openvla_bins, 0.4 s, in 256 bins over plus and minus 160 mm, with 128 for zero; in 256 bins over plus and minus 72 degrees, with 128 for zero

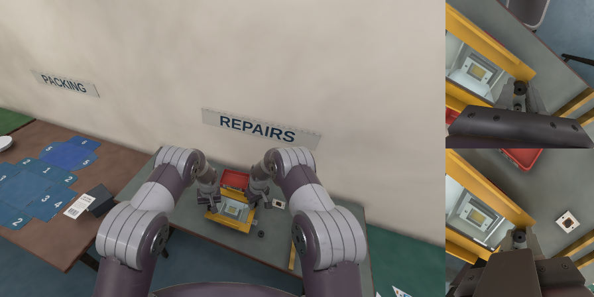R 141 250 889, 1 72 69, 87 -35 36, 27. L -55 261 877, 1 72 69, -100 7 -7, 26. Base. Camera 1842, 0 -72 -69

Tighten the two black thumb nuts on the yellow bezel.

128 128 128 128 194 192 0 127 128 128 128 194 192 1 128 128 128
